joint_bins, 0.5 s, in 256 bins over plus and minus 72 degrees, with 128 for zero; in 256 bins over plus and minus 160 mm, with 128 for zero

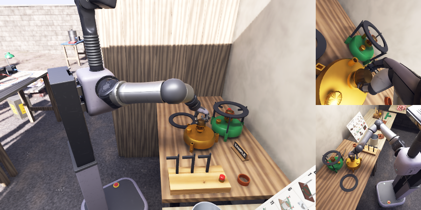R joints 125 61 35 114 54 54 -91, 510 -262 145, -1 0 -100, 93 -38 -1, 34, tips 12 17 104, 21 63 106, 6 63 105, -8 34 52. Torso joints 816. Base. Camera -122 -831 697, 46 75 -48, 85 -53 -1

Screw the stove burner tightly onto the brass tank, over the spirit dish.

109 97 145 92 176 178 201 59 128 128 128 128 128 128 128 128 128 128 128 127 127 128 128 128
